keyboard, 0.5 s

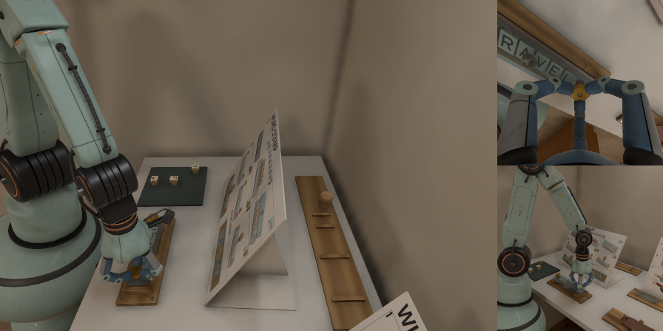R -231 567 405, -1 100 1, 13 1 -99, 20, tips 0 -18 132, 16 8 132, -16 8 133. Base. Camera 618, 1 58 82, 100 -1 0

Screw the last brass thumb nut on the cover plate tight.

> d1 f1 e57 x15
